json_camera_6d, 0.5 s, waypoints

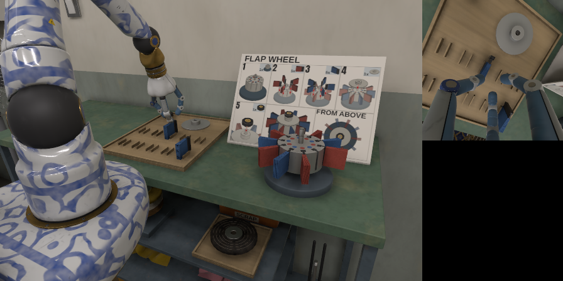R -133 -85 933, 17 76 63, 89 15 -43, 33, tips 0 -25 146, 21 12 146, -21 12 146. Base. Camera 411, -5 -90 -43
{"arm": {"position": [-0.133, -0.085, 0.933], "rotation": [0.418, -0.633, 0.651, 0.892, 0.148, -0.427], "gripper": 0.033, "thumb": [0.000, -0.025, 0.146], "index": [0.021, 0.012, 0.146], "middle": [-0.021, 0.012, 0.146]}, "base": [0.000, 0.000, 0.000]}

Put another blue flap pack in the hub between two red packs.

{"arm": {"position": [-0.143, -0.081, 0.944], "rotation": [0.370, -0.649, 0.665, 0.915, 0.131, -0.382], "gripper": 0.033, "thumb": [0.000, -0.025, 0.146], "index": [0.021, 0.013, 0.146], "middle": [-0.021, 0.012, 0.146]}, "base": [0.000, 0.000, 0.000]}
